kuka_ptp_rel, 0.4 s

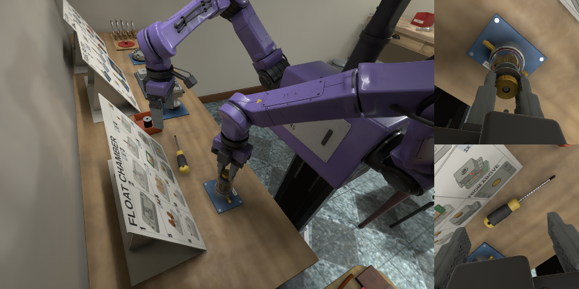R joints 153 35 31 98 -17 -91 96, 500 -249 197, 0 0 -100, -62 -79 0, 93. L joints 148 0 48 104 -11 -66 104, 400 -24 115, 1 0 -100, 44 -90 0, 26. Torso joints 680. Base. Camera 658 273 603, -41 -58 -70, -86 50 9

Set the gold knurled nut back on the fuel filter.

R: PTP_REL {A1 0.12, A2 0.03, A3 0.00, A4 -0.02, A5 0.10, A6 -0.14, A7 0.02}
L: PTP_REL {A1 -9.64, A2 7.02, A3 8.79, A4 0.07, A5 -11.46, A6 -8.21, A7 -36.04}
L: GRIP(20.0)
SET_torso({t1 -0.9})
